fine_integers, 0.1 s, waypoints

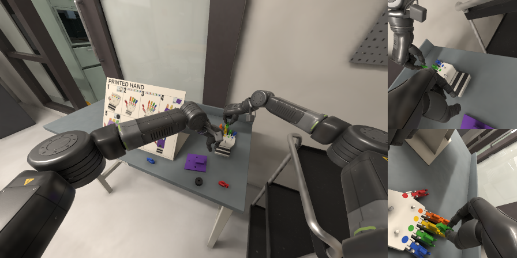R 657 -356 61, 25 -13 -96, 65 76 7, 0, tips 15 39 124, 17 55 126, 6 45 64, -10 41 57, -21 41 51. L 500 -209 57, -1 0 -100, -39 92 0, 5, tips 15 -32 125, 16 -62 126, 6 -44 74, -10 -40 66, -21 -40 60. Base. Head -14 32. Camera 143 -24 471, 76 -20 -62, -24 -97 3
65695,-35563,6141,10036,26752,-496,0,1504,3857,12383,1698,5517,12556,619,4452,6363,-1012,4147,5685,-2144,4079,5128,50041,-20897,5702,6257,-30726,-57,534,1478,-3243,12462,1566,-6187,12582,626,-4368,7437,-991,-4025,6617,-2146,-3953,5991,0,0,0,-2402,5513

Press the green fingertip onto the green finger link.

66112,-37617,5763,9641,27066,-1363,44,1585,4587,12167,1758,4686,12261,617,4464,6359,-994,4137,5693,-2123,4129,5120,50557,-22861,4920,6089,-30826,10,541,1557,-3247,12501,1525,-6272,12598,612,-4311,7403,-923,-4030,6630,-2155,-3953,5981,-46,32,-5,-2338,5475
